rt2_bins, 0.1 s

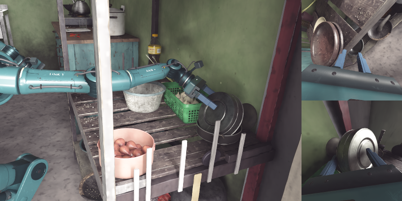R 451 -848 120, -7 -87 -49, -100 5 4, 86. L 413 -90 87, 51 -45 -74, -78 14 -62, 34. Camera -415 -915 462, 86 33 -38, 36 -93 3

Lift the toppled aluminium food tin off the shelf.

0 124 127 134 123 127 128 90 128 128 128 128 128 128 176
